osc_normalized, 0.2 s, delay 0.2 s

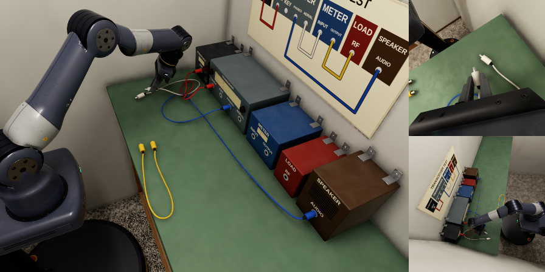R 500 304 71, -47 12 -87, 25 97 -1, 16. Base. Camera 294 -584 730, 31 62 -72, 91 -41 4

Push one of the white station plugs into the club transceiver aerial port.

[0.000, -0.002, 0.020, -0.004, 0.000, -0.408, 1.00, 0.000, 0.000, 0.000]
